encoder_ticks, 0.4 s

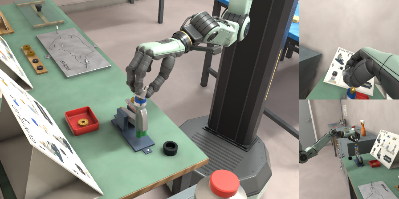R joints -9 7 109 -28 -48 42, 719 36 225, 61 3 -79, 73 -39 55, 19, tips 20 36 148, 31 73 150, 9 75 150, -14 52 67. Torso joints 684. Base. Camera 1302 503 747, -64 -48 -60, -63 77 5
1951,2122,3293,1728,1499,2528,19,20,36,148,31,73,150,9,75,150,-14,52,67,684,0,0,2048

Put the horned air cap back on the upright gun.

1987,2198,3342,1851,1217,2341,4,22,50,144,30,67,148,8,69,147,-14,52,67,684,0,0,2048
